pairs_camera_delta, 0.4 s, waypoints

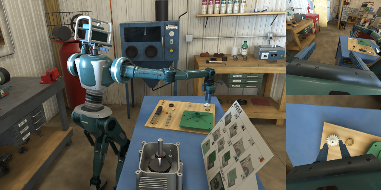R 471 37 1545, 5 93 37, 17 36 -92, 35. L -294 -413 1857, 97 22 -1, -12 48 -87, 110. Base. Camera 682, -4 -93 -37

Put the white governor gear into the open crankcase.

R: position x=+0 y=+22 z=+10 | L: position x=+0 y=+0 z=+0 | base forward=+0 left=+0 turn_left=+0.0
